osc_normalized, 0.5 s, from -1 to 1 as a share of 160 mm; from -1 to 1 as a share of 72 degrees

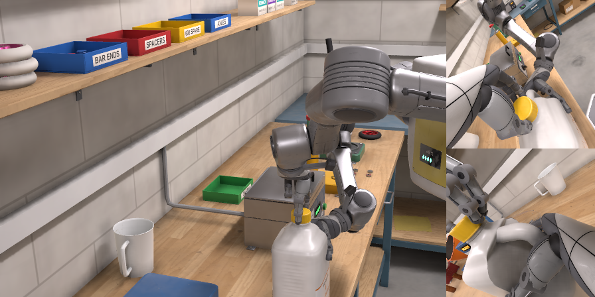R 319 -252 160, 67 69 -27, 68 -71 -15, 104, tips 8 -13 131, 25 119 132, 7 116 134, -11 120 128. L 327 -249 271, 0 0 -100, 58 81 0, 39, tips 14 -22 134, 25 -77 135, 7 -77 135, -11 -46 60. Camera 1002 866 853, -38 -87 -31, -91 41 -3

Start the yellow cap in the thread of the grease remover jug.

[0.003, 0.002, 0.000, 0.000, 0.000, 0.000, -0.92, 0.000, 0.000, 0.000, 0.000, 0.000, 0.000, 0.000, 0.000, 0.000, 0.000, 0.000, 0.000, -0.009, -0.001, -0.005, 0.000, -0.001, -0.285, 0.54, 0.009, -0.045, -0.025, 0.001, 0.022, -0.009, 0.001, 0.023, -0.011, 0.000, 0.000, 0.000]
